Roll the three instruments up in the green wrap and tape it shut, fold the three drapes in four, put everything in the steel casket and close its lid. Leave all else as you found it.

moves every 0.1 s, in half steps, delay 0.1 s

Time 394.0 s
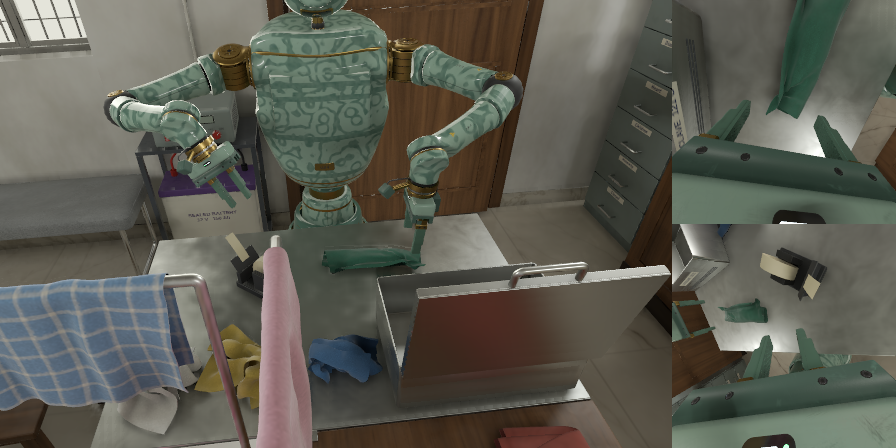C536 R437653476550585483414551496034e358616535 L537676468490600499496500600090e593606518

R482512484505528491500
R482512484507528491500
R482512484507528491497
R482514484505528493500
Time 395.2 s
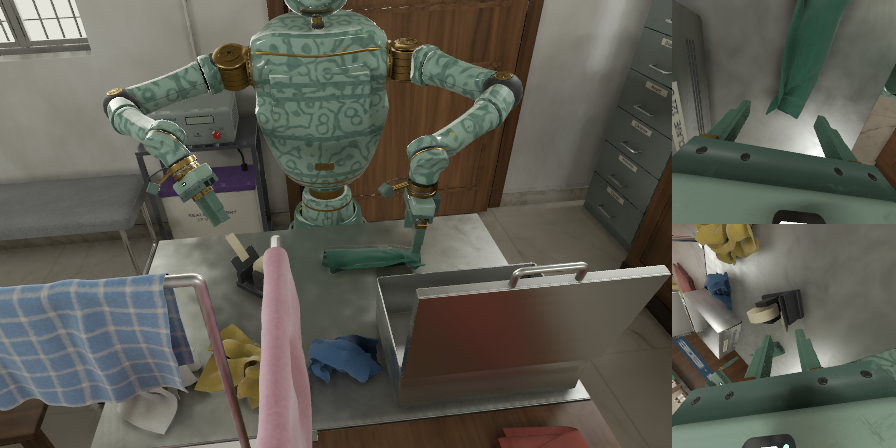C536 R427660467550579466435561545031e354618542 L537676468490600499496500600090e593606518

R511514494498502500494
R520528487498502500489
R524534484
R522532487
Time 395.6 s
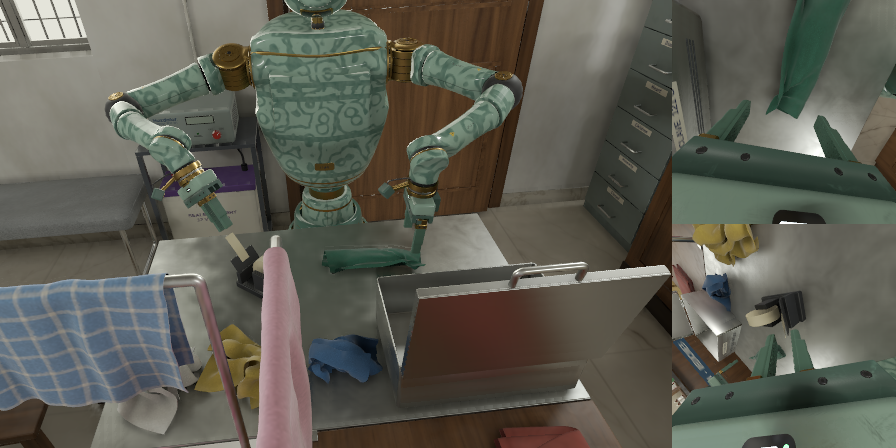C536 R429664465550579465435561545020e355619540 L537676468490600499496500600090e593606518

R517524489
R509514495500500500496
R506508497
R506508497
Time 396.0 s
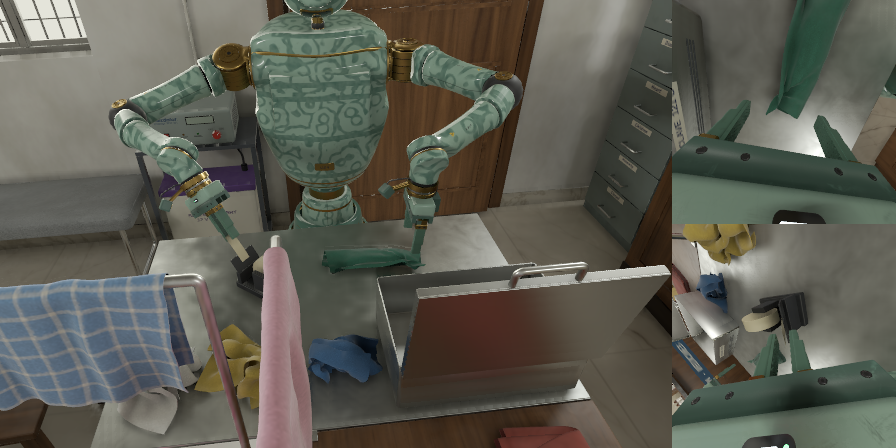C536 R432669463550579465435561546016e358623537 L537676468490600499496500600090e593606518

R506506497
hold
hold
R498498502500500500484
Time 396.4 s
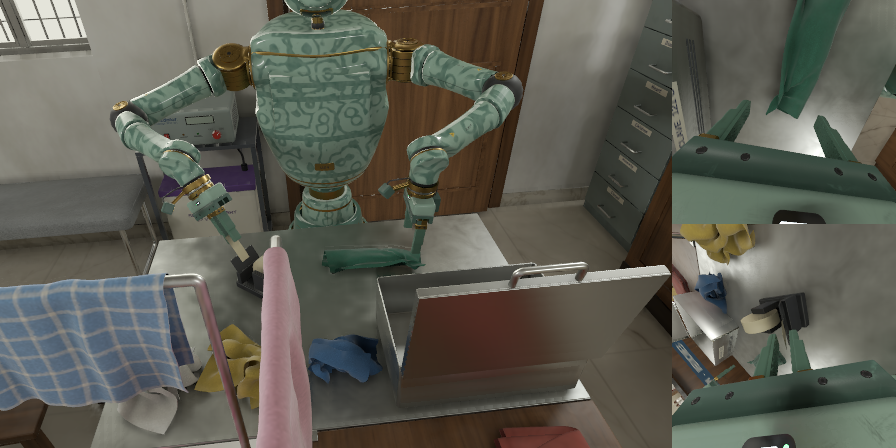C536 R433670463550579465435561546016e359624536 L537676468490600499496500600090e593606518

hold
hold
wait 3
R502496500
R504494499
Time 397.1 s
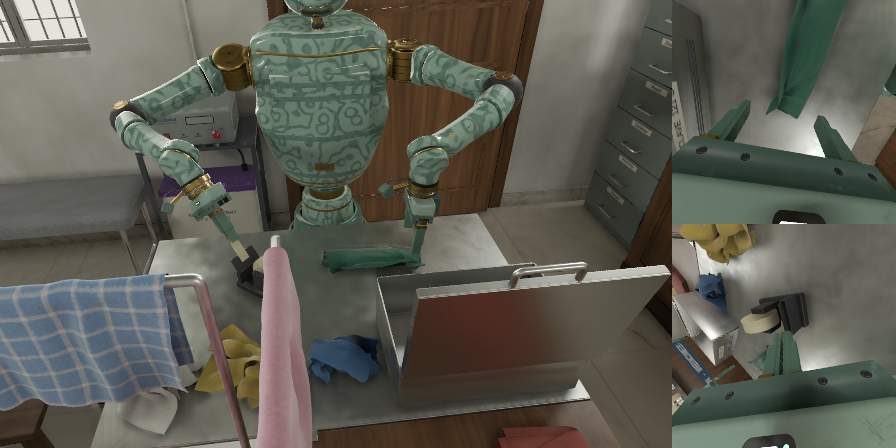C536 R433670463550579465435561546002e358624536 L537676468490600499496500600090e593606518

R504494497
R504492497
R504492499498500500500
R504490499
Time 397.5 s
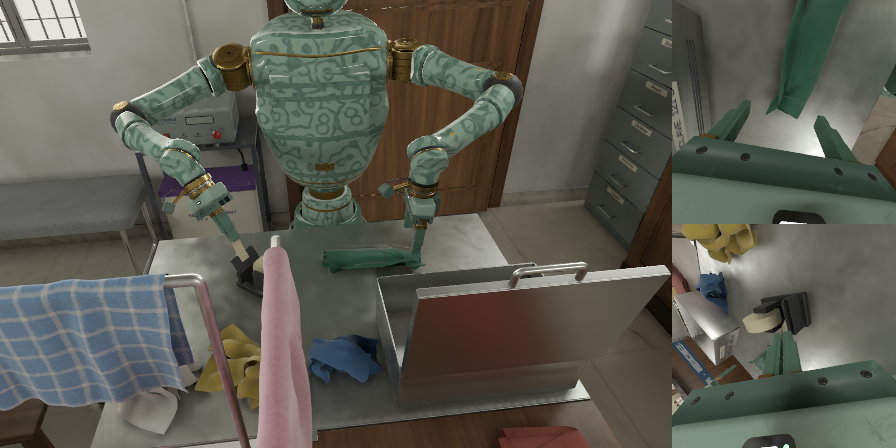C536 R434669462550579465435561546002e359624535 L537676468490600499496500600090e593606518

R504490497
R504488497
R502486500
R502486500
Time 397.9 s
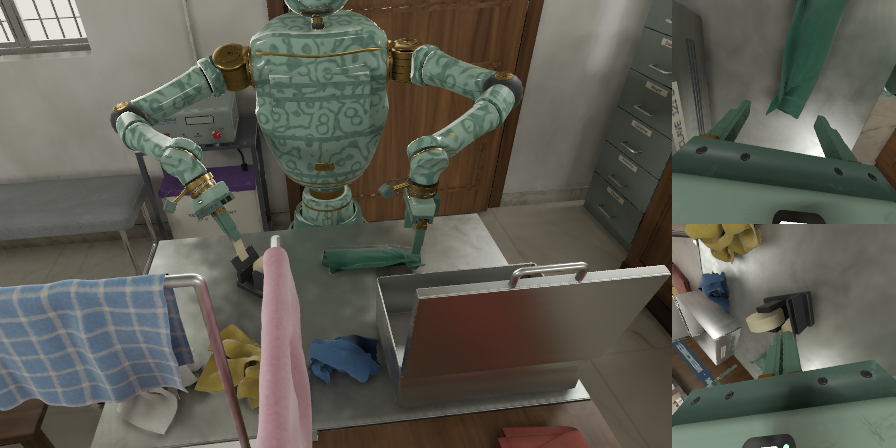C536 R435668461550579465435561545002e360624534 L537676468490600499496500600090e593606518

R502486500
R500486502
R500486502
R502486500
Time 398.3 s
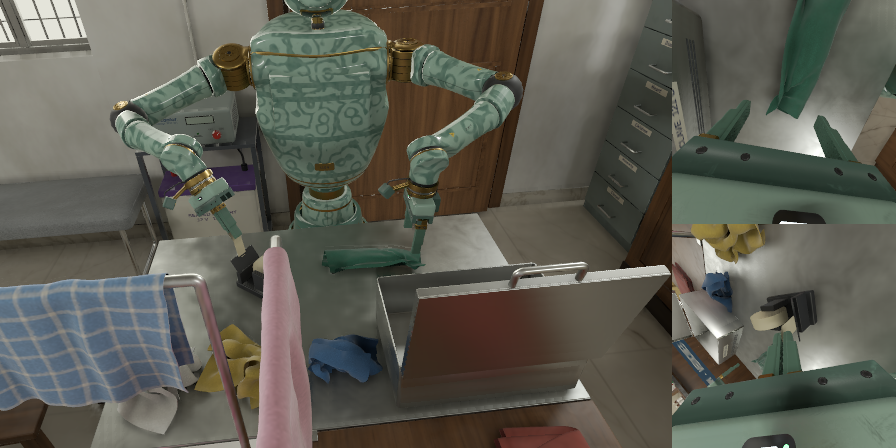C536 R436666461550579465435561545002e360623534 L537676468490600499496500600090e593606518

R502486500
R502486502
R500488502
R498490502
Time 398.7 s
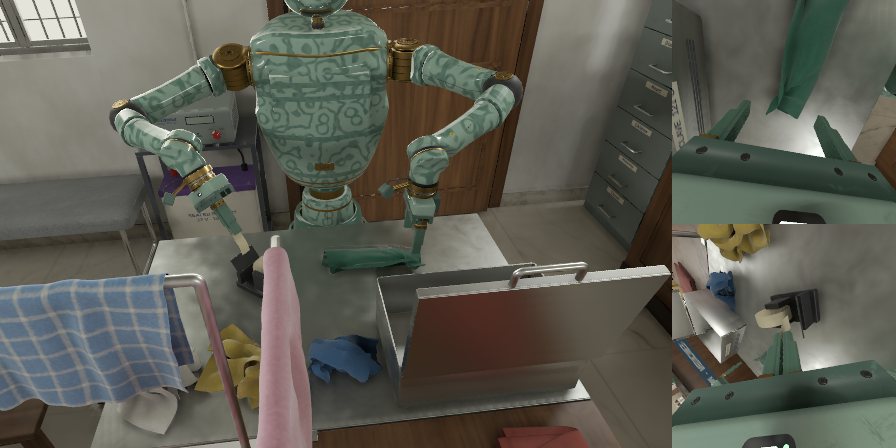C536 R436663461550579465435561545002e360622533 L537676468490600499496500600090e593606518

R496490503
R497490505
R497490505
R496488503
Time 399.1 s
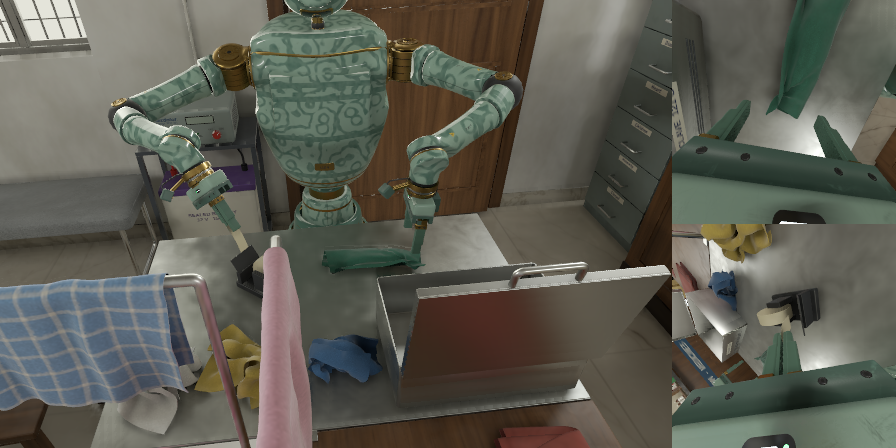C536 R436661461550579465435561545002e359621534 L537676468490600499496500600090e593606518

R496488503
R499490504
R499490504
R496488503
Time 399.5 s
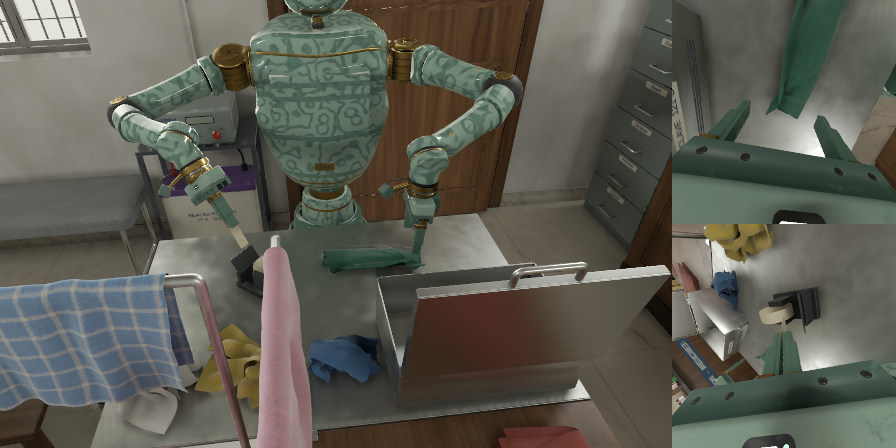C536 R435659462550579465435561545002e359620534 L537676468490600499496500600090e593606518

hold
hold
hold
R509496505497486505500 L503498508500500502488
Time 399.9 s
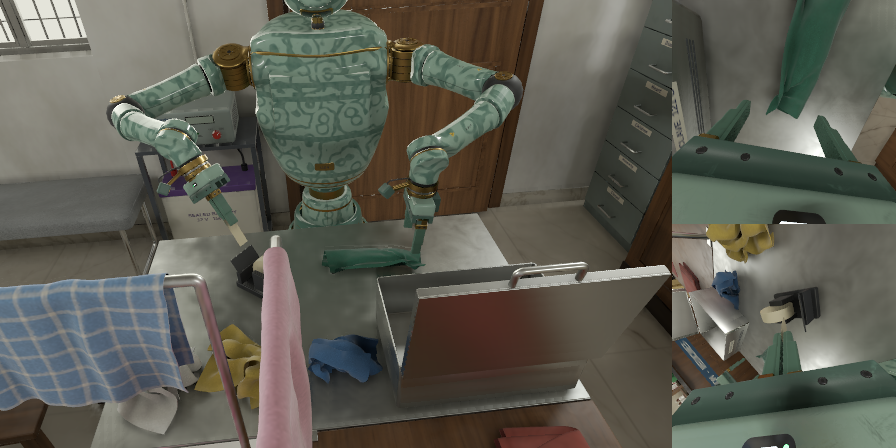C536 R434658462550579465435561545002e358619534 L537676468490600499496500600090e593606518

R518492510495472509500 L506498515501500504475
R522490511495468511500 L509498519
R522490509495468511500 L511500517500500502487
R520490509494468511500 L509500517501500504500
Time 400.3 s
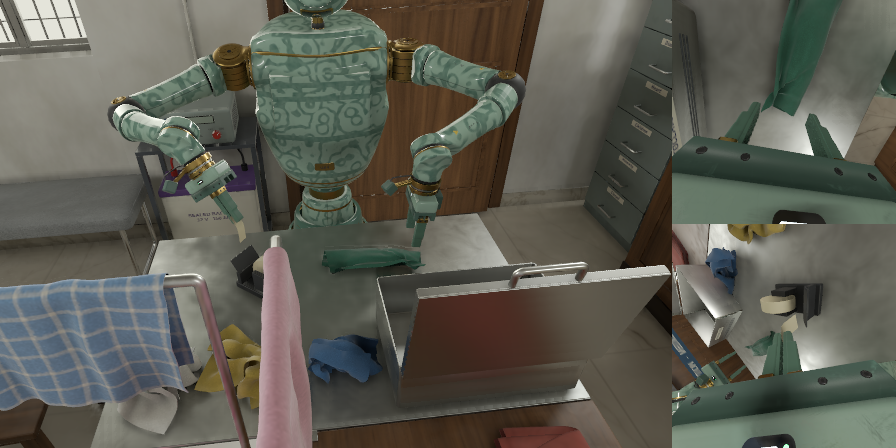C536 R438656463551581472424558530002e360619532 L538676471489599499496500600052e596606520

R520490509494468511500 L509498517501500504487
R520492509494470511500 L509498519
R520492509494468511500 L509498517500500502487
R520490509495468511500 L509498517501500504500
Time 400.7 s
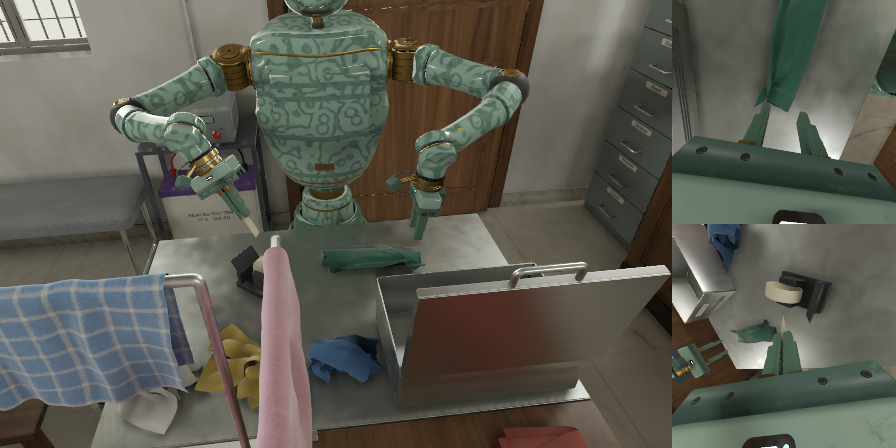C536 R442655465550584479416553511002e364619527 L540676474487599500496500600038e599607524

R518490510495468511500 L509500517501500504488
R518492510494468511500 L509500519
R518492510494470511500 L509498517498500502487
R518490510494470511500 L509498517499500504500
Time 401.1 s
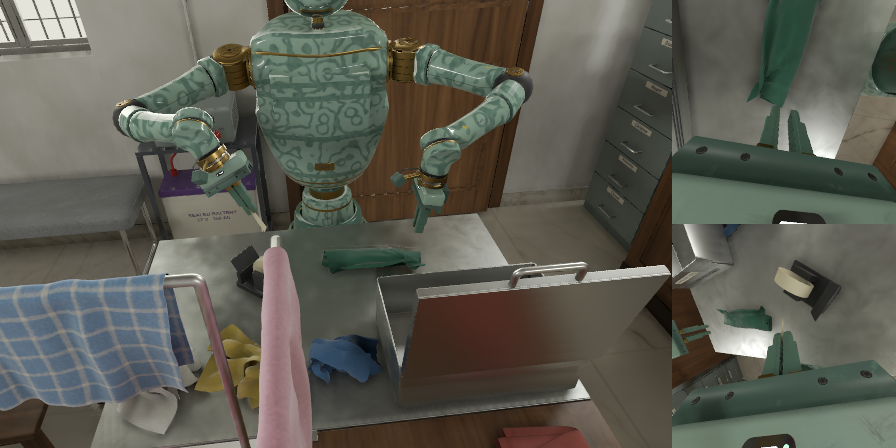C536 R446653467547588488412545484002e368618522 L542676478484599500496500600000e602607527

R520492509495468511500 L509498517501500504500
R525498506495468511500 L504498512
R529502506494468511500 L501500504
R531504506494470511500
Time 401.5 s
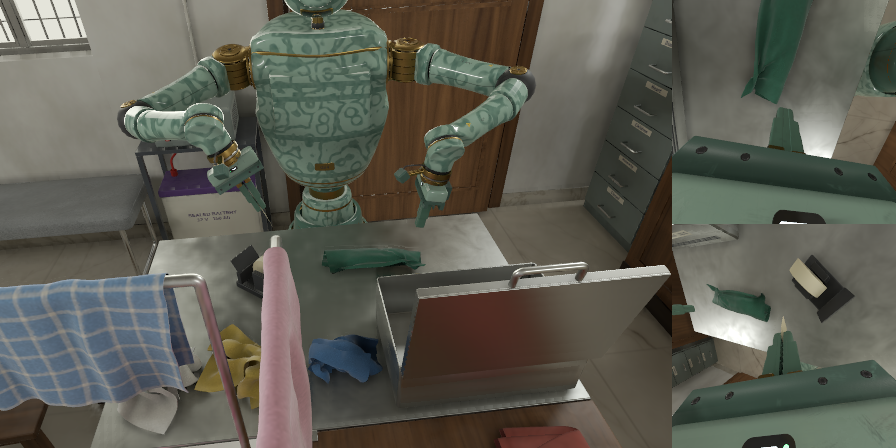C536 R451652469542591495415537462002e373616517 L543675481482598499496500600000e605607530

R531504504494470511500
R531504504494468511500
R531506504494468511500
R531506504494470511500
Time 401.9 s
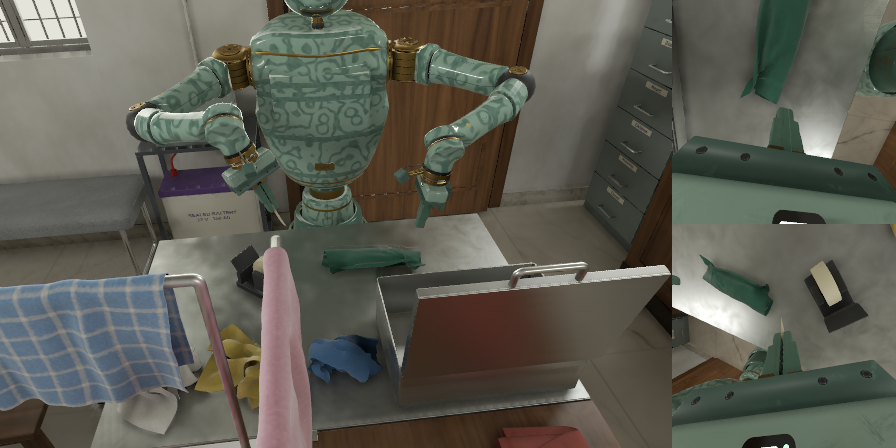C536 R458653469535594500424528441002e381616511 L543676481482598499496500600000e605607530

R531504504495470511500
R531504504495470511500
R531504504494468511500
R531504504493468509500
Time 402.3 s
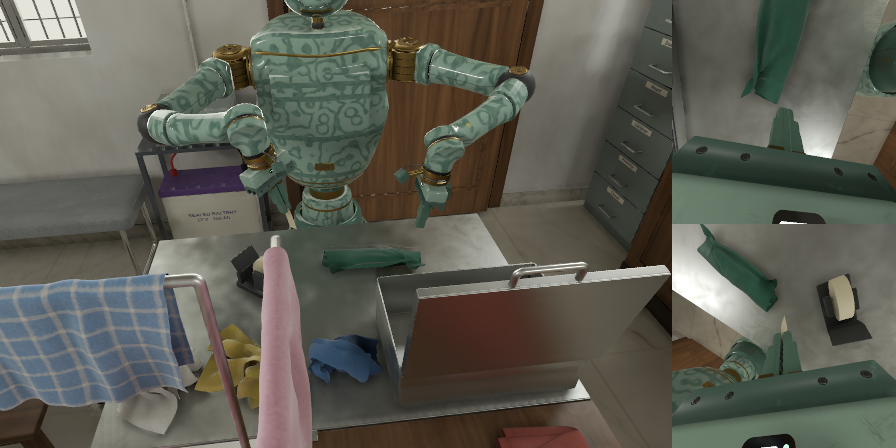C536 R464654470527596504436521426002e389615506 L543676481482598499496500600000e605607530

R531504504493470509500
R531504504494470511500
R531504504494468511500
R531506502494470511500
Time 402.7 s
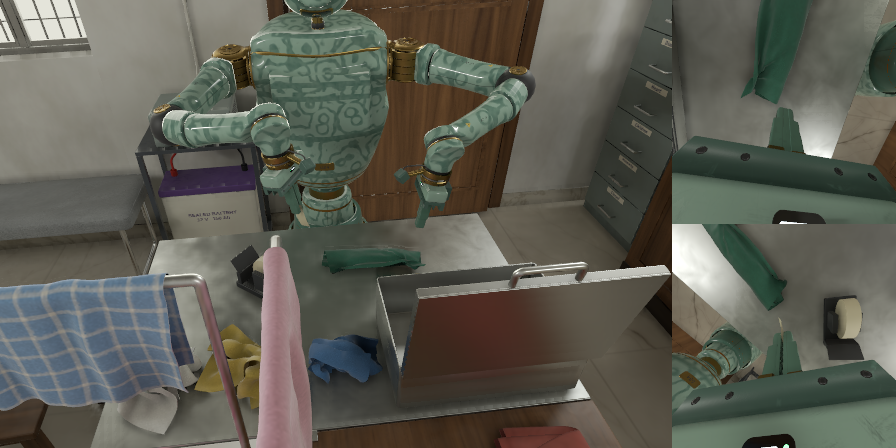C536 R472656470518598505457512411002e398614502 L543676481482598499496500600000e605607530

R531506502494470511500
R540514500493470509500
R553524500493472509500e563518491
R557530500495472509500e570522494
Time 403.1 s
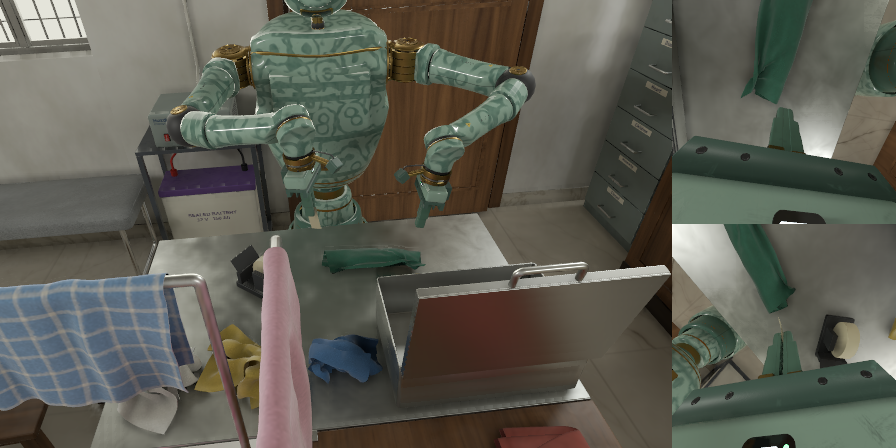C536 R480658470509600503478505403002e409614499 L543676481482598499496500600000e605607530

R556530498495472509500e570518496
R556528498493474509500e569516500
R552526498493476509500
R533516501495484505500
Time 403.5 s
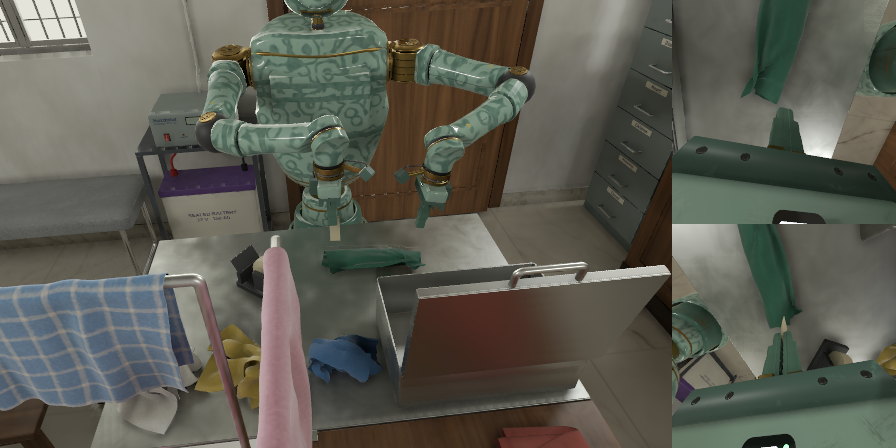C536 R492665470501600501498501400002e425618499 L543676481482598499496500600000e605608530

R512506502
hold
hold
R472492502 L476502485507500493513
